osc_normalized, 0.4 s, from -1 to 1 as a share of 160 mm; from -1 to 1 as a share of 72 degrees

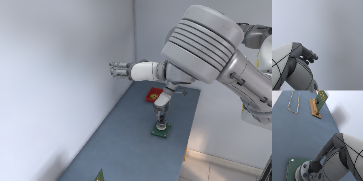R 519 -13 110, -1 1 -100, 29 96 0, 17, tips 15 27 134, 17 71 135, 7 48 68, -11 47 60. L 550 252 571, 85 -47 -25, -49 -87 -4, 104, tips 9 10 133, 25 -112 135, 7 -113 135, -11 -113 131. Base. Camera 118 831 936, 47 -68 -56, -84 -55 -3

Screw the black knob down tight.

[0.015, 0.004, 0.006, -0.001, -0.001, -0.627, 0.96, 0.003, 0.011, 0.004, -0.009, 0.018, 0.010, 0.000, 0.000, 0.000, 0.000, 0.000, 0.000, -0.003, 0.012, -0.001, 0.000, 0.000, 0.000, -1.00, 0.000, 0.000, 0.000, 0.000, 0.000, 0.000, 0.000, 0.000, 0.000, 0.000, 0.000, 0.000, 0.001, -0.001, -0.001]
